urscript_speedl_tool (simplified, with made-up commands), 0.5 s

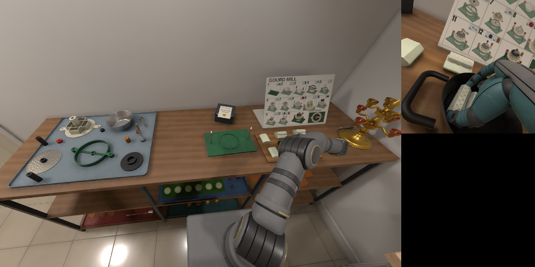R 495 629 505, -34 93 18, 17 -12 98, 31, tips 14 9 104, 13 68 105, 5 37 53. Base. Head -6 47. Camera 662, 0 73 68, 100 0 0

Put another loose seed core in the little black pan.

speedl(in_tool([0.004, 0.002, -0.012, 0.00, 0.00, 0.00]), a=5)
rq_move(206)
set_thumb([0.000, 0.000, 0.000])
set_index([0.000, 0.000, 0.000])
set_middle([0.000, 0.000, 0.000])
set_base([0.000, 0.000, 0.000])
set_head([0.00, 0.00])
